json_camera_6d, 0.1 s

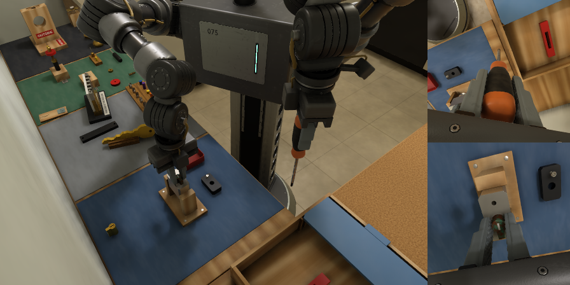R -92 87 837, 4 69 72, 81 -44 38, 16. L 166 -12 610, 4 69 72, 0 72 -70, 29. Base. Camera 1689, -4 -69 -72
{"right": {"position": [-0.092, 0.087, 0.837], "rotation": [-0.582, -0.570, 0.580, 0.812, -0.443, 0.380], "gripper": 0.016}, "left": {"position": [0.166, -0.012, 0.610], "rotation": [0.999, -0.030, -0.032, -0.001, 0.719, -0.695], "gripper": 0.029}, "base": [0.000, 0.000, 0.000]}

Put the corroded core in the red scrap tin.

{"right": {"position": [-0.092, 0.083, 0.834], "rotation": [-0.583, -0.568, 0.581, 0.811, -0.444, 0.380], "gripper": 0.000}, "left": {"position": [0.166, -0.012, 0.610], "rotation": [0.999, -0.030, -0.033, -0.001, 0.718, -0.696], "gripper": 0.000}, "base": [0.000, 0.000, 0.000]}
